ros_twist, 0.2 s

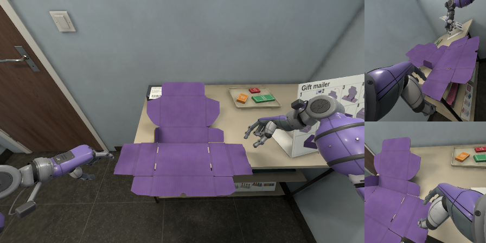R 497 -231 920, -44 54 -72, 89 19 -40, 22, tips 15 22 125, 21 77 126, 5 41 64, -10 38 59. L 353 303 905, 25 -18 -95, -78 54 -31, 44, tips 15 -6 124, 21 -88 125, 5 -40 64, -10 -38 59. Base. Camera 148 7 1358, 70 6 -72, 9 -100 0

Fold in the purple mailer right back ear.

right_twist: {linear: {x: 0.000, y: 0.000, z: 0.000}, angular: {x: 0.00, y: 0.00, z: 0.00}}
right_gripper: {position: 0.022}
right_thumb: {thumb_x: 0.000, thumb_y: 0.000, thumb_z: 0.000}
right_index: {index_x: 0.000, index_y: 0.000, index_z: 0.000}
right_middle: {middle_x: 0.000, middle_y: 0.000, middle_z: 0.000}
right_ring: {ring_x: 0.000, ring_y: 0.000, ring_z: 0.000}
left_twist: {linear: {x: 0.000, y: 0.000, z: 0.000}, angular: {x: 0.00, y: 0.00, z: 0.00}}
left_gripper: {position: 0.044}
left_thumb: {thumb_x: 0.000, thumb_y: 0.000, thumb_z: 0.000}
left_index: {index_x: 0.000, index_y: 0.000, index_z: 0.000}
left_middle: {middle_x: 0.000, middle_y: 0.000, middle_z: 0.000}
left_ring: {ring_x: 0.000, ring_y: 0.000, ring_z: 0.000}
cmd_vel: {linear: {x: -0.061, y: -0.051}, angular: {z: 0.40}}
